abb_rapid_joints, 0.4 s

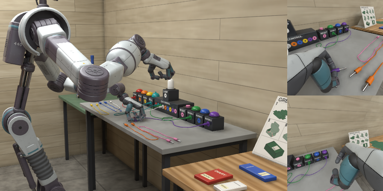R joints 24 65 -9 135 38 -80 93, 584 -340 303, 30 37 -88, 77 -64 0, 10, tips 24 37 133, 26 80 135, 9 54 92. L joints 43 38 -56 103 49 -47 37, 598 7 -2, -21 -41 -89, -93 37 4, 0, tips 25 -43 132, 27 -72 134, 9 -54 85. Torso joints 539. Base. Camera -358 -1964 553, 45 88 -17, 89 -46 -1
T_ROB_R: MoveAbsJ [24.4,65.3,-9.3,134.8,38.3,-80.3,93.2], vmax, fine, tool0;
T_ROB_R: g_MoveTo 10.2;
T_ROB_R: Set_thumb [24.1,36.7,133.1];
T_ROB_R: Set_index [25.9,80.1,135.1];
T_ROB_R: Set_middle [8.9,54.3,92.3];
T_ROB_L: MoveAbsJ [43.1,38.0,-55.5,102.7,49.1,-47.0,37.1], vmax, fine, tool0;
T_ROB_L: g_MoveTo 0.0;
T_ROB_L: Set_thumb [25.3,-43.1,132.2];
T_ROB_L: Set_index [27.1,-71.9,133.9];
T_ROB_L: Set_middle [8.8,-54.2,85.0];
Set_torso [539.1];
Set_base [0.0,0.0,0.0];

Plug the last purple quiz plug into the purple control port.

T_ROB_R: MoveAbsJ [24.5,65.3,-9.3,134.9,38.3,-80.3,93.2], vmax, fine, tool0;
T_ROB_R: g_MoveTo 10.0;
T_ROB_R: Set_thumb [24.1,36.3,132.9];
T_ROB_R: Set_index [25.3,79.7,135.0];
T_ROB_R: Set_middle [8.9,54.3,92.4];
T_ROB_L: MoveAbsJ [43.2,38.4,-55.1,103.7,49.5,-47.1,37.4], vmax, fine, tool0;
T_ROB_L: Set_thumb [24.3,-51.1,129.2];
T_ROB_L: Set_index [28.1,-64.9,130.9];
T_ROB_L: Set_middle [8.8,-55.3,79.4];
Set_base [0.0,0.1,0.0];
